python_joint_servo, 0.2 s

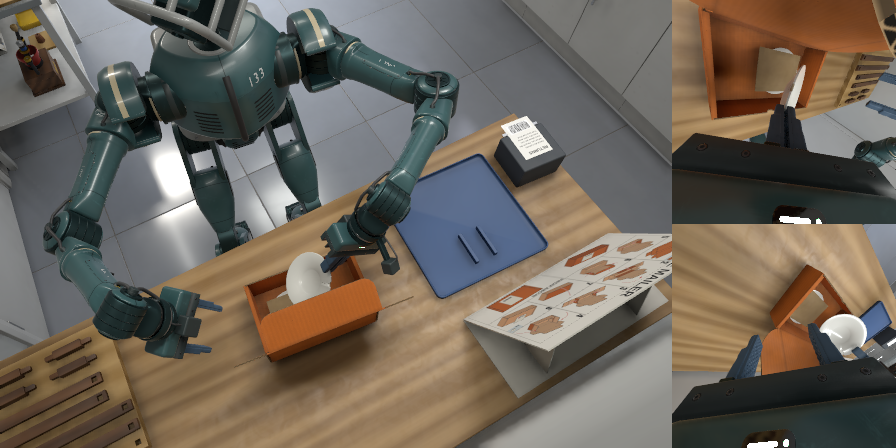R joints 86 31 -54 64 -87 105 -17, 572 -185 197, 0 42 -91, -80 55 25, 65. L joints 100 34 -88 80 -60 74 -134, 530 67 183, 0 -56 -83, 1 -83 56, 3. Torso joints 262. Base. Camera 910 -34 1121, -44 14 -89, 36 93 -3
right.servo_j([1.505, 0.545, -0.948, 1.115, -1.511, 1.834, -0.305])
right.gripper.move(0.065)
left.servo_j([1.751, 0.591, -1.535, 1.398, -1.039, 1.300, -2.338])
left.gripper.move(0.003)
torso.move(0.262)
base.move(0.000, 0.000, 0.000)

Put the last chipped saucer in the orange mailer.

right.servo_j([1.503, 0.545, -0.948, 1.117, -1.511, 1.833, -0.303])
left.servo_j([1.751, 0.526, -1.563, 1.384, -1.046, 1.245, -2.304])
left.gripper.move(0.000)
